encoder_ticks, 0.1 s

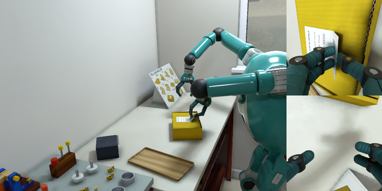R joints 126 79 -123 116 102 -55 33, 450 -269 156, 13 5 -99, 93 34 14, 63, tips 0 -41 140, 12 40 141, -12 39 141. L joints 96 21 -85 114 50 -99 119, 401 -49 98, 56 6 -83, -83 -7 -56, 0, tips 0 8 145, 12 -5 146, -12 -5 146. Torso joints 467. Base. Camera 394 1382 693, 20 -93 -30, -98 -18 -7
3486,2942,645,3366,3208,1426,2419,63,0,-41,140,12,40,141,-12,39,141,3139,2284,1082,3350,2621,925,3402,0,0,8,145,12,-5,146,-12,-5,146,467,0,0,2048

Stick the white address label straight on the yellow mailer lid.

3485,2941,646,3364,3208,1426,2417,63,0,-40,140,12,40,141,-12,38,142,3137,2285,1082,3346,2622,930,3399,0,0,-1,140,12,3,143,-12,2,143,467,0,0,2048
